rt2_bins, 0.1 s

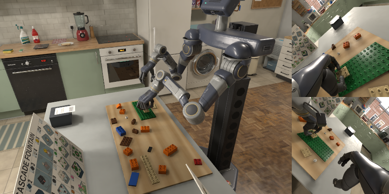R 382 -261 127, 0 0 -100, 98 21 0, 48, tips 15 15 124, 24 78 125, 6 78 125, -10 40 66, -21 39 60. L 472 -33 44, -2 0 -100, -100 -2 2, 11, tips 18 -28 107, 18 -63 108, 6 -45 63, -10 -43 56, -22 -41 51. Base. Camera 767 972 699, -25 -84 -47, -95 30 -3

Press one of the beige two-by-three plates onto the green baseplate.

0 128 128 128 128 128 128 127 128 128 128 128 128 128 128 128 128 128 128 128 128 128 128 128 128 125 128 128 128 255 128 128 128 128 128 128 128 128 128 128 128 128 128 128 128 128 128 128
